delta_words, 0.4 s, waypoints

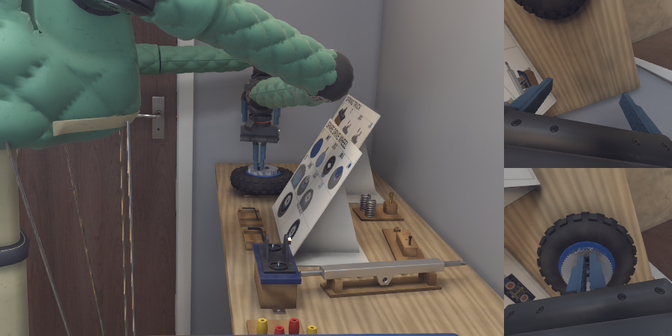R 38 497 1989, 1 100 0, -99 1 15, 7. L 41 409 2248, 0 100 0, -85 0 52, 110. Base. Camera 591, 1 25 97, 100 -3 0

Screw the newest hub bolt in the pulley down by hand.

R left 1 down 1 cw 48 close 7 L right 0 B500500500
